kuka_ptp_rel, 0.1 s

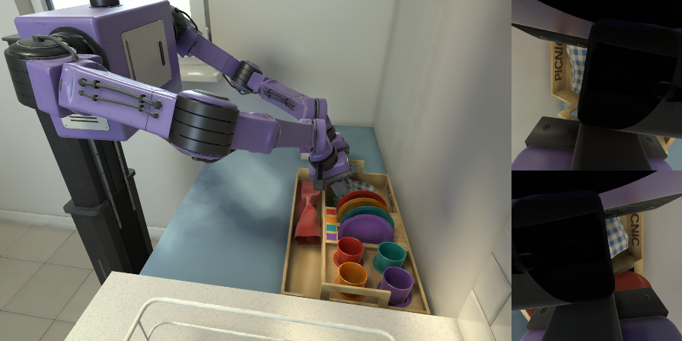R joints 81 14 69 76 -106 -57 4, 610 -2 884, 47 14 -87, 88 -1 47, 3. L joints 48 26 115 85 -122 -77 -17, 611 80 885, 47 -14 -87, -88 1 -48, 3. Torso joints 842. Base. Camera 512 -716 1405, -16 83 -54, 98 18 -2

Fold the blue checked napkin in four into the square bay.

R: PTP_REL {A1 -0.09, A2 0.02, A3 -0.35, A4 0.52, A5 -0.84, A6 -0.15, A7 0.99}
R: GRIP(1.8)
L: PTP_REL {A1 -0.69, A2 0.20, A3 0.17, A4 0.43, A5 -0.73, A6 0.47, A7 0.07}
L: GRIP(2.3)
